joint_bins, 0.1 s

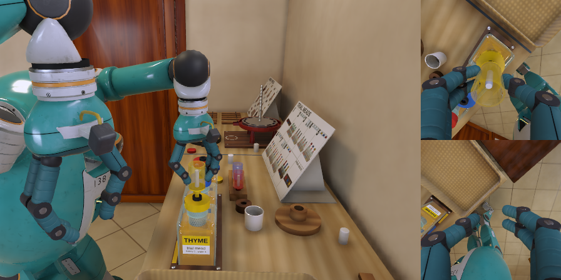R joints 73 121 -38 116 122 -100 155, 303 -430 337, 0 -1 -100, -64 -77 0, 32, tips 0 -25 145, 12 24 146, -12 24 146. L joints 116 15 -69 76 -82 98 -61, 410 -134 246, 2 2 -100, -84 -54 -3, 28, tips 0 22 144, 12 -23 146, -12 -23 146. Torso joints 461. Base. Camera 461 -728 544, -3 94 -34, 100 3 0

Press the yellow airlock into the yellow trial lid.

128 128 128 128 128 128 128 64 128 128 128 128 128 128 128 128 128 127 128 127 129 127 127 128 26 128 128 128 128 128 128 128 128 128 128 128 128 128
